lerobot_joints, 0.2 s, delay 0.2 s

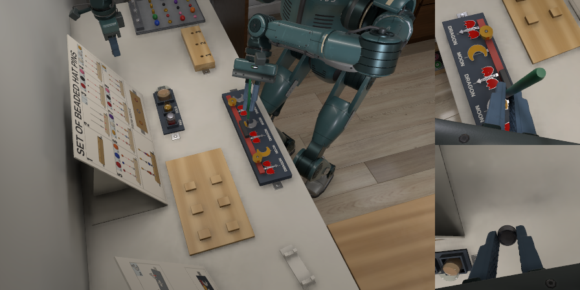R joints 109 46 -104 60 -79 95 -143, 564 -390 119, 1 0 -100, -41 -91 0, 24. L joints 111 18 -102 113 -105 95 -60, 457 70 103, 53 27 -81, 46 -89 0, 7. Torso joints 249. Base. Camera 1025 534 843, -43 -45 -78, -70 72 -3
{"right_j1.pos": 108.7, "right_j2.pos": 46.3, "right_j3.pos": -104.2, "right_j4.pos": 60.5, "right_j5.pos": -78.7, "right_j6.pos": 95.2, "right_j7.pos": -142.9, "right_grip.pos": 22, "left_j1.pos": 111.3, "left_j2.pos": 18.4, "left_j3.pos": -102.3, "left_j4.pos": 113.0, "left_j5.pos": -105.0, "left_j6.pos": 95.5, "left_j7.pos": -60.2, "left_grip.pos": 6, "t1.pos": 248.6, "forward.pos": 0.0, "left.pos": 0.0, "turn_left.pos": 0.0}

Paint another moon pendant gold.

{"right_j1.pos": 108.6, "right_j2.pos": 46.2, "right_j3.pos": -104.2, "right_j4.pos": 60.3, "right_j5.pos": -78.7, "right_j6.pos": 95.2, "right_j7.pos": -143.0, "right_grip.pos": 16, "left_j1.pos": 111.2, "left_j2.pos": 18.7, "left_j3.pos": -102.3, "left_j4.pos": 113.4, "left_j5.pos": -105.3, "left_j6.pos": 95.2, "left_j7.pos": -60.0, "left_grip.pos": 0, "t1.pos": 248.5, "forward.pos": 0.0, "left.pos": 0.1, "turn_left.pos": 0.0}
